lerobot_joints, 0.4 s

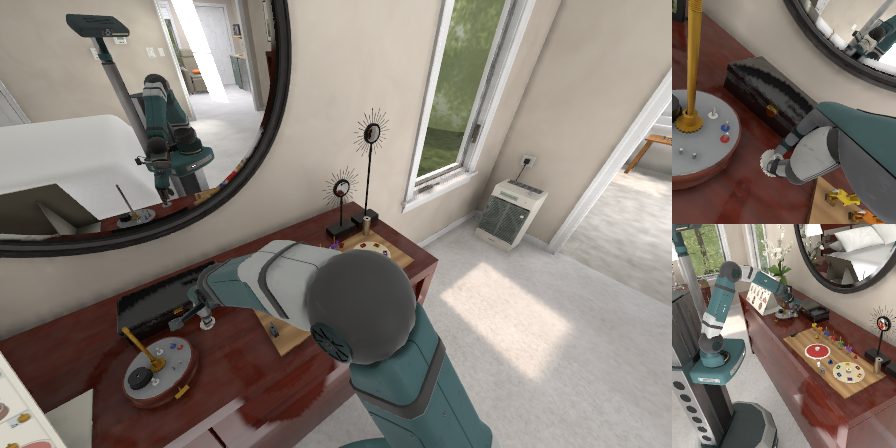R joints -55 26 101 15 15, 389 514 92, -11 11 -99, 73 69 0, 2, tips 16 34 125, 16 57 126, 6 45 63. Torso joints 489. Base. Camera 27 173 675, 80 0 -60, 0 -100 0
{"j1.pos": -55.2, "j2.pos": 26.4, "j3.pos": 100.9, "j4.pos": 14.8, "j5.pos": 14.8, "grip.pos": 2, "thumb_x.pos": 15.6, "thumb_y.pos": 33.9, "thumb_z.pos": 124.5, "index_x.pos": 16.1, "index_y.pos": 56.6, "index_z.pos": 125.5, "middle_x.pos": 6.3, "middle_y.pos": 45.5, "middle_z.pos": 62.7, "t1.pos": 489.4, "forward.pos": 0.0, "left.pos": 0.0, "turn_left.pos": 0.0}

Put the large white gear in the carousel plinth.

{"j1.pos": -63.6, "j2.pos": 34.0, "j3.pos": 87.9, "j4.pos": 19.9, "j5.pos": 15.2, "grip.pos": 0, "thumb_x.pos": 17.1, "thumb_y.pos": 44.9, "thumb_z.pos": 121.5, "index_x.pos": 17.8, "index_y.pos": 46.2, "index_z.pos": 121.9, "middle_x.pos": 6.2, "middle_y.pos": 45.5, "middle_z.pos": 62.5, "t1.pos": 489.4, "forward.pos": 0.3, "left.pos": 0.0, "turn_left.pos": 0.0}
